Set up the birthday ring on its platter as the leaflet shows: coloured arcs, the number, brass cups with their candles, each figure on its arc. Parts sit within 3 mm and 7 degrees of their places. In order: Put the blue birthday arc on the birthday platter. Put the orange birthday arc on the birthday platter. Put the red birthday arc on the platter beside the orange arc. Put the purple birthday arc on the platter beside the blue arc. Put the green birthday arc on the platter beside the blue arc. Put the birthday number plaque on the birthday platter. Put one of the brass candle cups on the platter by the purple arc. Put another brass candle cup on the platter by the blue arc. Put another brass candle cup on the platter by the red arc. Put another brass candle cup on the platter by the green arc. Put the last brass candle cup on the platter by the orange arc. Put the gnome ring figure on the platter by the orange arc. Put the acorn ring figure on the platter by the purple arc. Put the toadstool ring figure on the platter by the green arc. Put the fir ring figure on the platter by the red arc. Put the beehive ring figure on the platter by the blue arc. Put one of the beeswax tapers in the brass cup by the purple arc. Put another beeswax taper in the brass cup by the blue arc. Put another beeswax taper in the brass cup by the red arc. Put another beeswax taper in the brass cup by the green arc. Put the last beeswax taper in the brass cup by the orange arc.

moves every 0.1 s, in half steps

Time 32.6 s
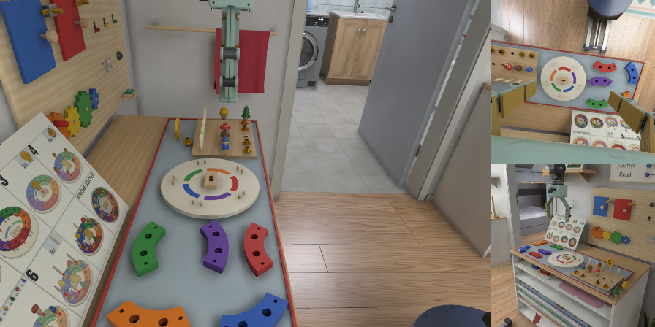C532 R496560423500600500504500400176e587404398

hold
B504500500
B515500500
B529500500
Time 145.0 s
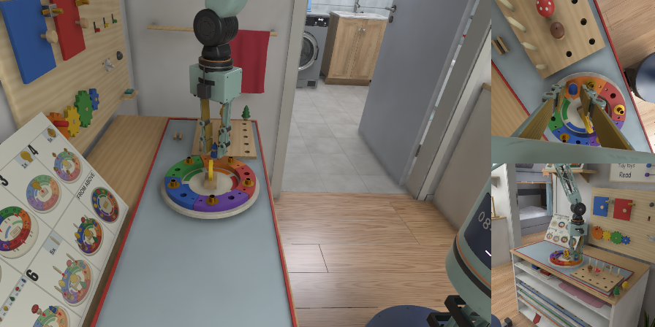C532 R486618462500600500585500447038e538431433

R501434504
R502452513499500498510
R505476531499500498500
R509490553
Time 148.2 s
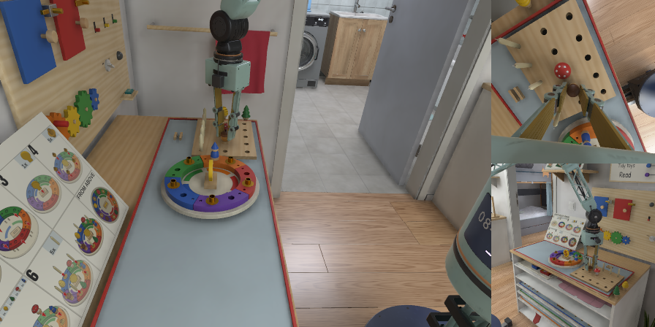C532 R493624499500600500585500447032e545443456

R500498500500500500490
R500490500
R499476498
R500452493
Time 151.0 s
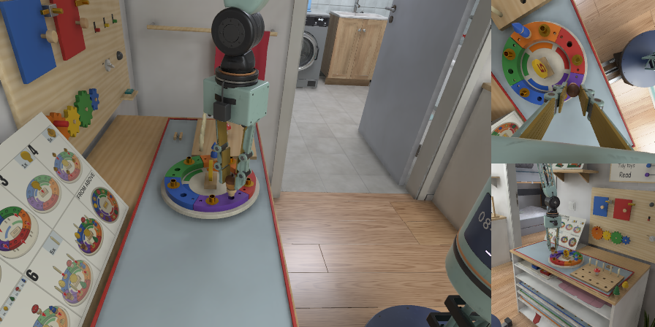C532 R501613415500600500585500447032e536417403

hold
hold
R500504500
R500506500
R500510500
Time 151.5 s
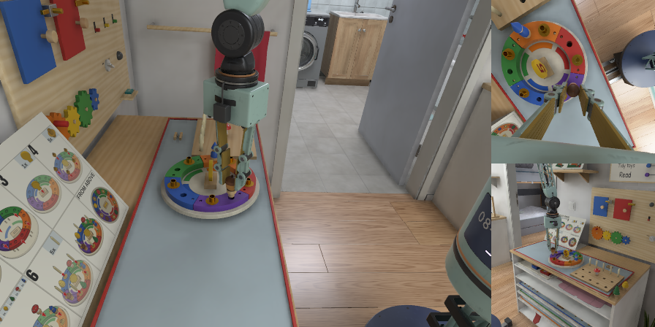C532 R501614415500600500585500447032e536417404

R500510500
R500512500
R500510500
R500510500
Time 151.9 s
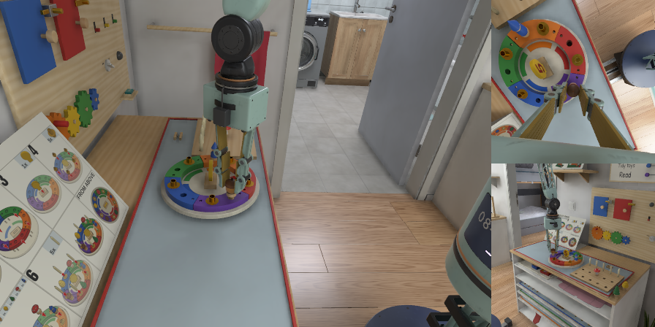C532 R501617415500600500585500447032e534419404

R500510500
R500512500
R500510500
R500506500
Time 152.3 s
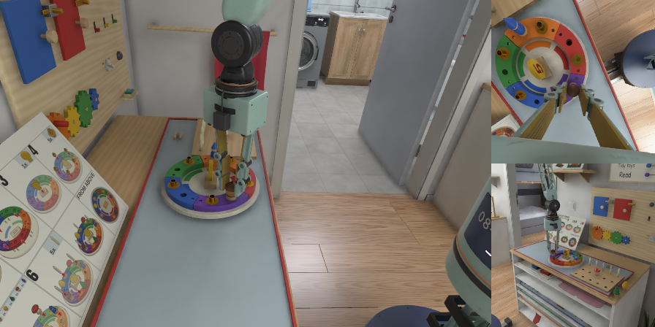C532 R501619415500600500585500447032e533421405

hold
hold
R500500500500500500513
hold
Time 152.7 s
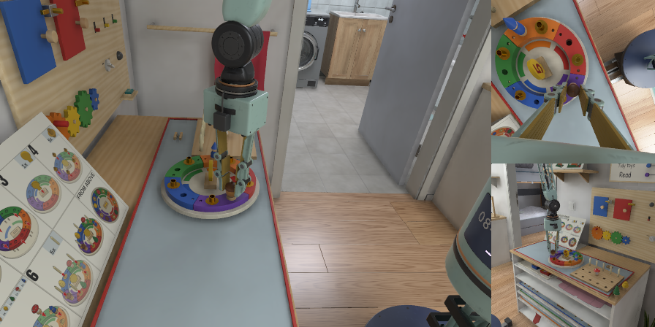C532 R501619415500600500585500447037e533421405

hold
hold
hold
R500496500
R500490500
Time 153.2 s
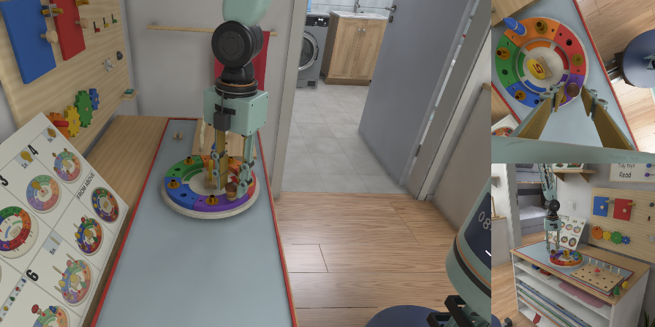C532 R501619415500600500585500447046e533421404

R500480500
R500466503
R499444508
R499440523500500500510
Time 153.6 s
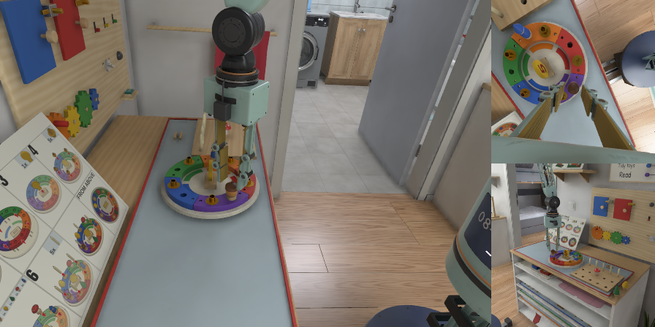C532 R501611415500600500585500447046e538415404

R496456545
R493482575
R490496602
R492500620
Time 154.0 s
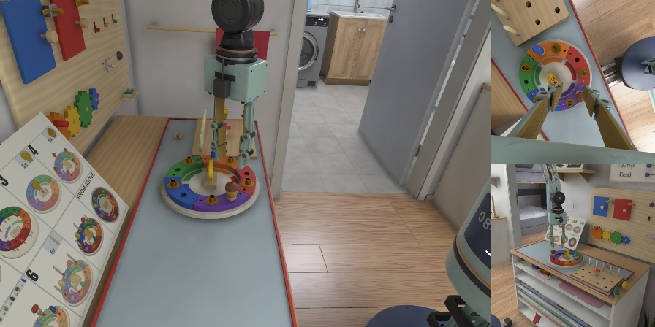C532 R499605430500600500585500447056e543413412

R491500629
R489500630
R489502633
R489502633
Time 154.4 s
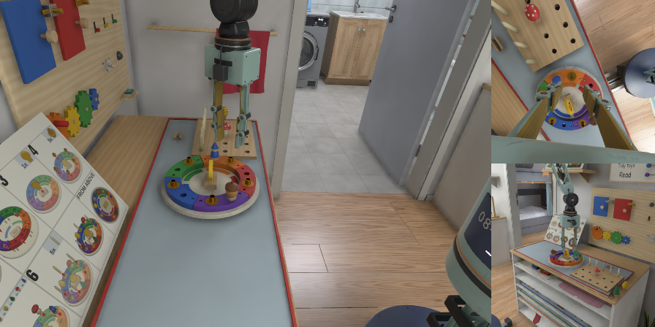C532 R497605457500600498585499447056e547418429

R489500633
R489502630
R489502633
R489502630
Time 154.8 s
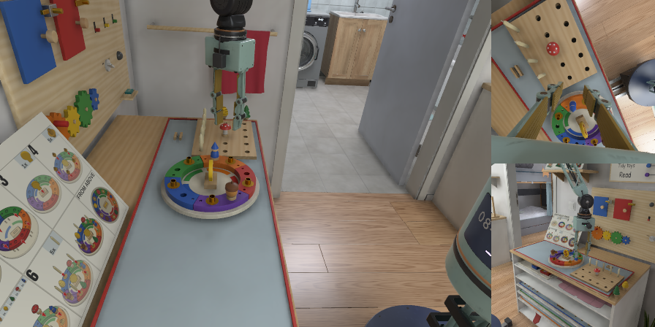C532 R495605485501600498585498447056e550425445

R488502626
R490510612
R492522590
R493534565
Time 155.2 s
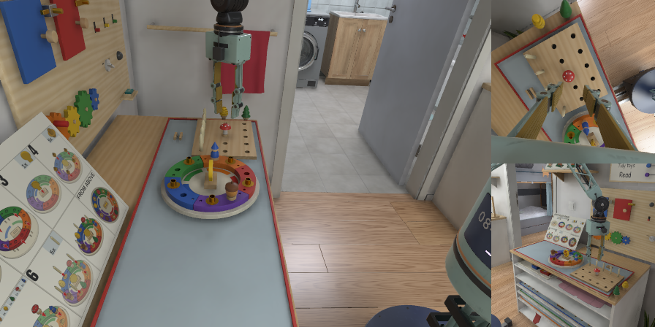C532 R493607508501600498585498447056e552435457

R496542535
R498540514
R498528504
R500514500
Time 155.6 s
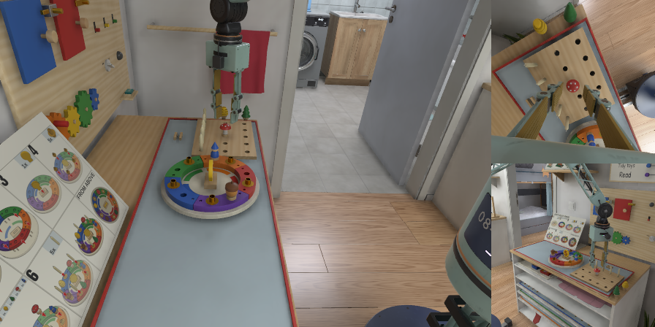C532 R492615513500600499585499447056e550442461

R500506500
hold
hold
hold
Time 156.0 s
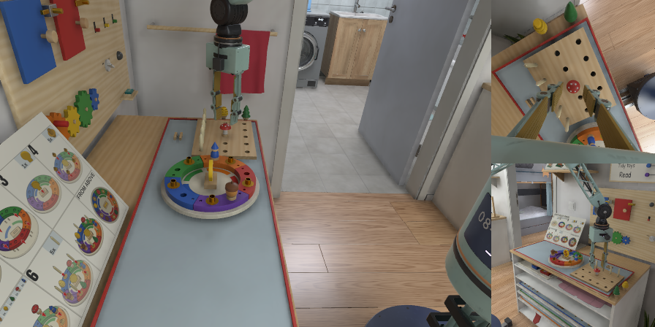C532 R492615513500600500585500447056e550442461

R499508498
R499520498
R500532500
R500536500
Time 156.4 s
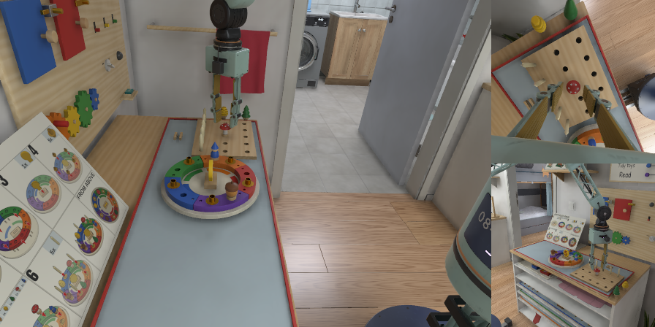C532 R492619513500600500585500447056e549445462

R500530500
R498518501500500500480
R498506501
R500502500
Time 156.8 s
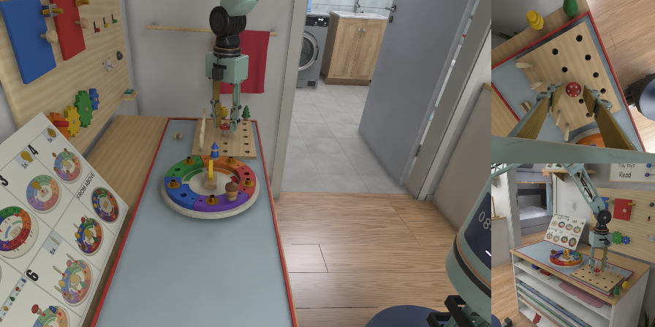C532 R492623513500600500585499447055e548448463

hold
hold
hold
R500500500500500500490
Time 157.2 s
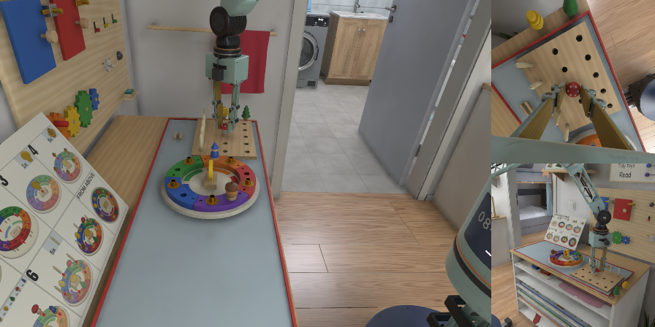C532 R492623513500600500585500447040e548448463

R500500500500500500490
R500498500500500500490
R500490500
R499476498
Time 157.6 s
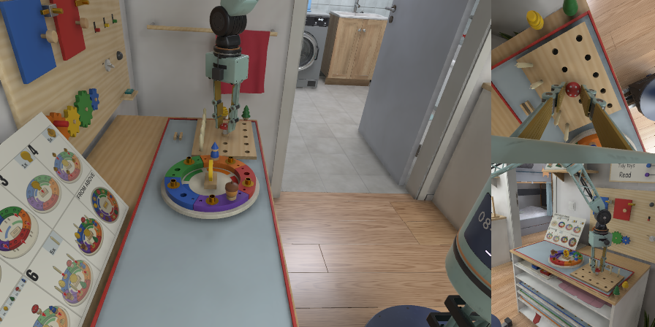C532 R492623513500600500585500447039e548447463

R496452491
R490430480
R482420459
R471424437
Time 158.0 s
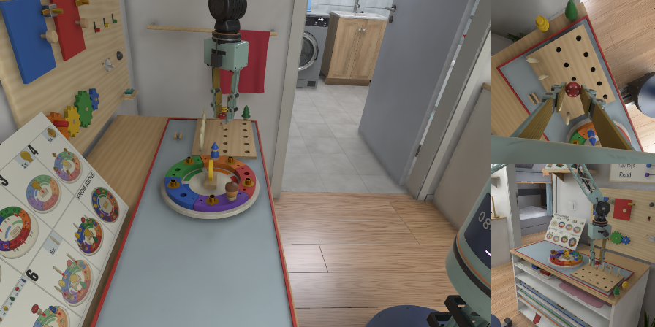C532 R490610509499600500585501447039e550437457

R460442413
R454464397
R450486388
R448498386
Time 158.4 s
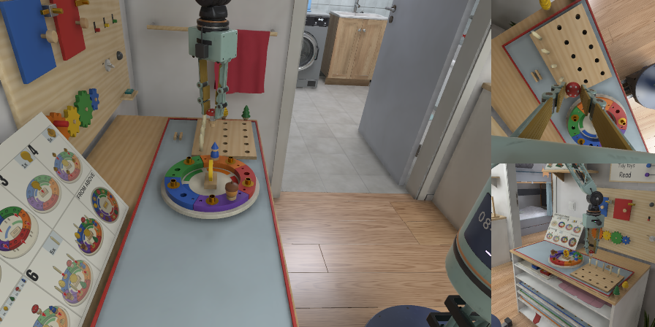C532 R481601488500600501585500447039e545429442

R447500385
R447500385
R448500386
R451500390
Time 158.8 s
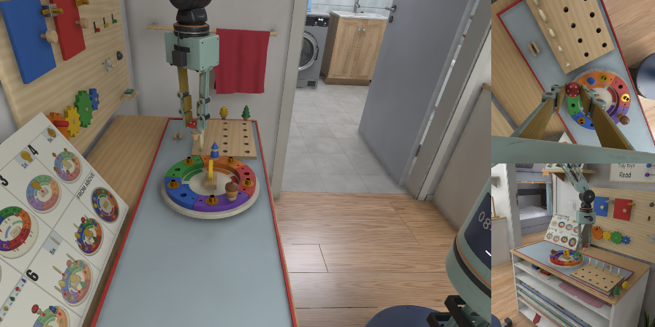C532 R470601464501600501585500447039e538427427

R456502403498502501500
R463508420
R476520443
R484534465
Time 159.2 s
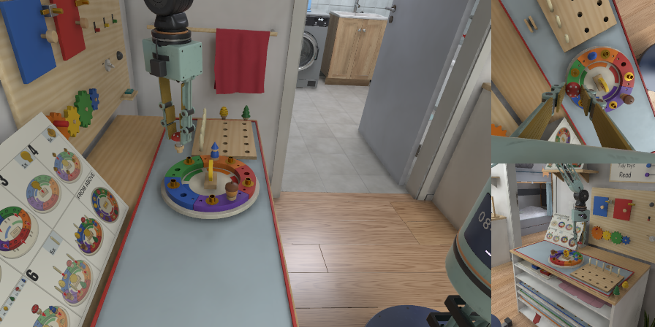C532 R462603447501600502584500446039e532428416

R493544483
R498546497497500502500
R501534502
R501518502
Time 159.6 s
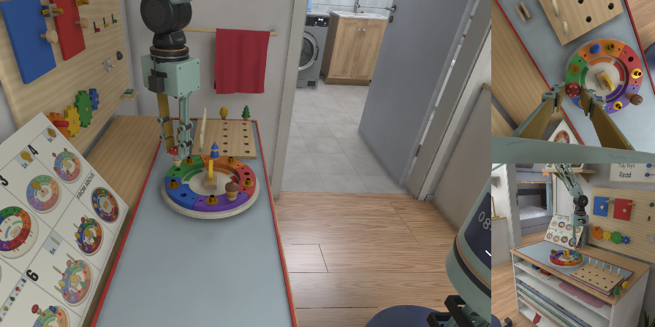C532 R461612444501600500584499446039e528434417

R500506500
hold
hold
hold
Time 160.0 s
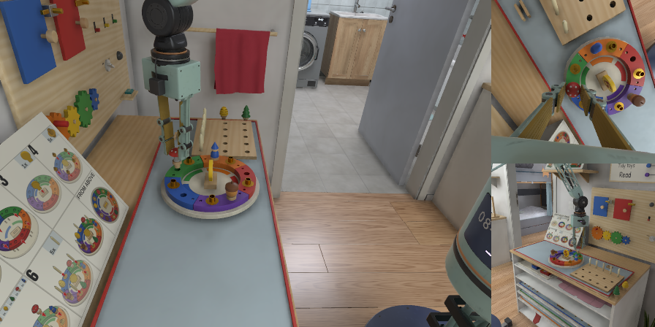C532 R461613444500600500584500446039e528434417

R500502500
R500504500
R500506500
R500508500
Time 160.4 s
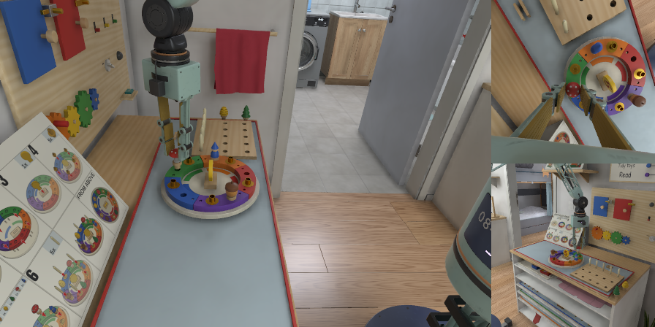C532 R461613444500600500584500446039e528435418

R500512500
R500512500
R500510500
R500510500
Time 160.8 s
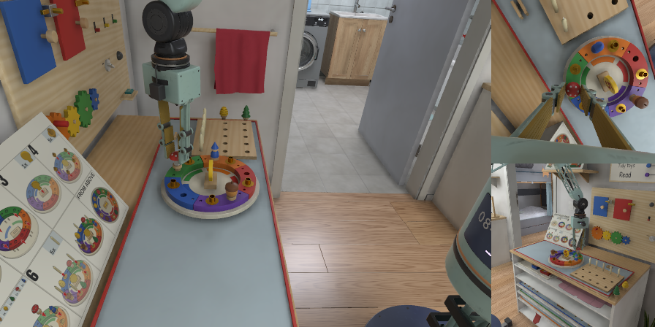C532 R461616444500600500584500446039e527437418

R498510501
R498510501
R500510500
hold
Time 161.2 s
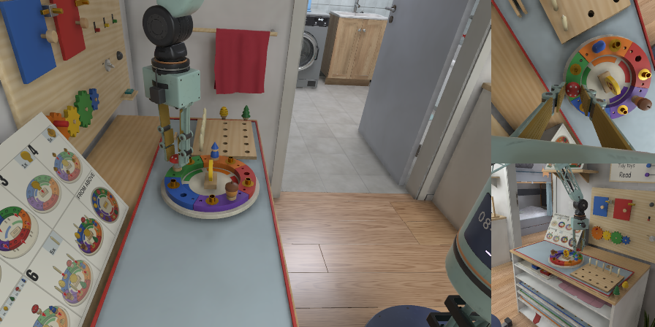C532 R461618444500600500584500446039e526438418

hold
hold
R500502500500500500514
hold
hold
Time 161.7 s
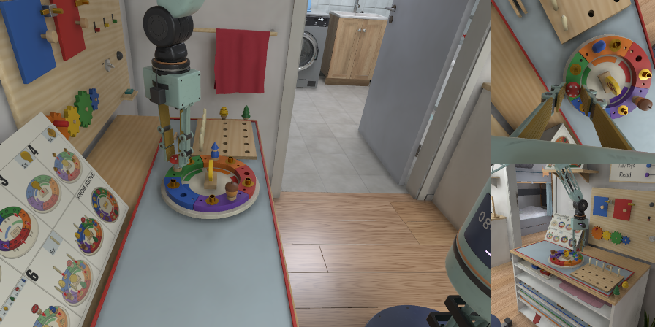C532 R461618444500600500584500446046e526438418

hold
hold
R500498500
hold
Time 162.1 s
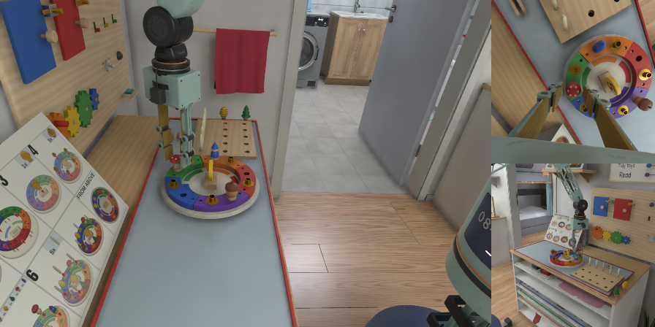C532 R461618444500600500584500446054e526438418

R500498500
R500496500
R500486500
R501474502
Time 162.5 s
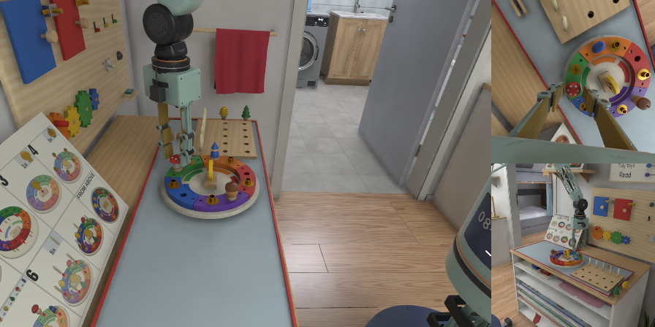C532 R461616444500600500584500446054e526437418

R504466509
R507464520500500500497
R518476541
R530490565
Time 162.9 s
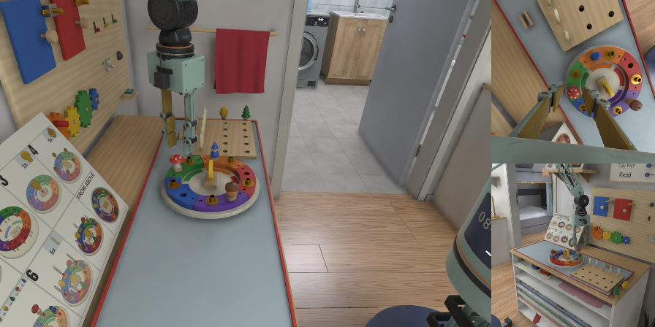C532 R464610451499600500584501446051e530433420

R539500590
R547500607
R550500615
R551500616
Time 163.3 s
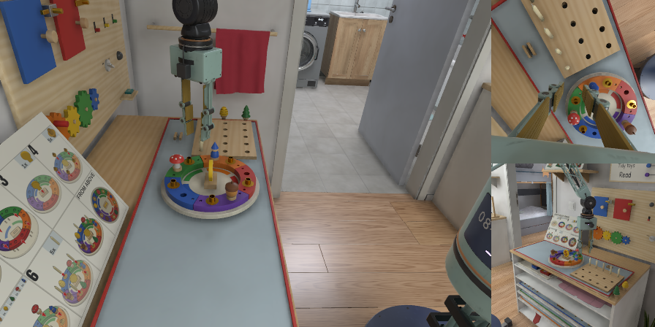C532 R474610473499600499584500446051e537433434

R550500618
R552500618
R552500618
R552502618
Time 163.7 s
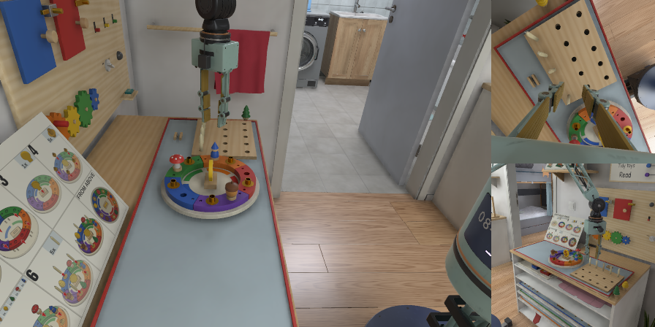C532 R484610498499600499584500446051e545436450

R552502618
R551500616
R550498618
R551500619
